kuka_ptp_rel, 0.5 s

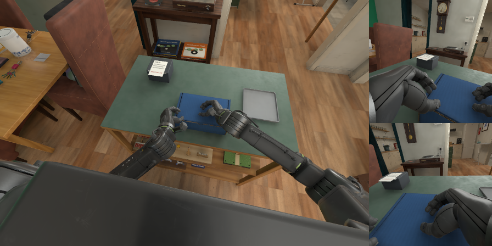R joints 32 33 -64 108 10 -46 100, 495 13 89, 10 70 -71, 99 -15 0, 22, tips 12 22 105, 20 56 105, 5 58 106, -8 34 55, -18 33 49. L joints -8 22 -36 125 -36 -63 109, 448 102 100, 61 -44 -66, -68 -72 -15, 19, tips 12 -23 105, 20 -54 105, 6 -55 105, -8 -34 56, -18 -33 50. Torso joints 775. Base. Camera 117 13 629, 49 10 -87, 20 -98 0

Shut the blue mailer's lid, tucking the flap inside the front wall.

R: PTP_REL {A1 -0.02, A2 0.14, A3 0.26, A4 0.37, A5 -0.17, A6 0.02, A7 -0.07}
R: GRIP(20.7)
R: SET_middle({middle_x 0.6, middle_y -0.4, middle_z -0.3})
R: SET_little({little_x -0.2, little_y -1.0, little_z 1.2})
L: GRIP(19.0)
